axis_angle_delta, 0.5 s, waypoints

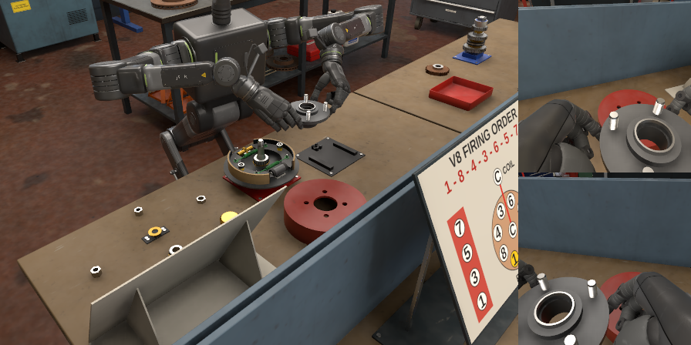R 532 -76 1035, -5 60 -80, 100 8 0, 32, tips 15 14 125, 15 79 126, 6 44 74, -10 40 66, -22 39 60. L 522 37 1034, 5 -60 -79, -100 -9 0, 32, tips 15 -14 125, 15 -79 125, 6 -43 74, -10 -40 66, -22 -39 60. Base. Camera 1394 -738 1639, -69 44 -58, 55 83 -3

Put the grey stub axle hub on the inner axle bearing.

right position: -5.6 -8.4 0.0; rotation: 0.50 -0.12 0.86 0.3; gripper: 1.7; thumb: 0.6 0.5 -0.1; index: 0.1 -0.5 0.0; middle: 0.0 -0.1 -0.1; ring: 0.0 0.0 0.0; little: 0.1 0.0 0.0
left position: -5.5 -9.0 0.0; rotation: -0.08 -0.57 -0.82 0.7; gripper: 1.6; thumb: 0.6 -0.4 0.0; index: 0.1 0.4 -0.1; middle: 0.0 0.0 -0.1; ring: 0.0 -0.1 0.0; little: 0.0 0.0 0.0
base: 0.0 0.0 0.0
